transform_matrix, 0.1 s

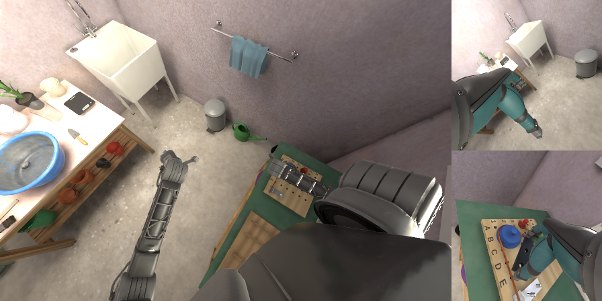R 111 -417 108, -6 3 -100, -57 -82 1, 82, tips 15 0 125, 24 97 127, 7 96 125, -10 43 56. L 508 -4 280, 0 0 -100, -100 0 0, 96, tips 15 12 123, 21 -106 124, 4 -106 125, -13 -107 122. Base. Camera 202 -37 972, 27 -24 -93, -67 -74 0
right matrix: 0.821 -0.568 -0.063 0.111 -0.567 -0.823 0.028 -0.417 -0.068 0.013 -0.998 0.108; gripper: 0.082; thumb: 0.015 0.000 0.125; index: 0.024 0.097 0.127; middle: 0.007 0.096 0.125; ring: -0.010 0.043 0.056
left matrix: 0.000 -1.000 -0.001 0.508 -1.000 0.000 0.000 -0.004 0.000 0.001 -1.000 0.280; gripper: 0.096; thumb: 0.015 0.012 0.123; index: 0.021 -0.106 0.124; middle: 0.004 -0.106 0.125; ring: -0.013 -0.107 0.122
base: 0.000 0.000 0.000

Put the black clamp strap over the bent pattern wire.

right matrix: 0.903 -0.425 -0.066 0.109 -0.424 -0.905 0.018 -0.410 -0.067 0.012 -0.998 0.109; gripper: 0.067; thumb: 0.017 0.036 0.122; index: 0.022 0.084 0.129; middle: 0.006 0.075 0.123
left matrix: 0.000 -1.000 0.000 0.508 -1.000 0.000 0.000 -0.004 0.000 0.000 -1.000 0.281
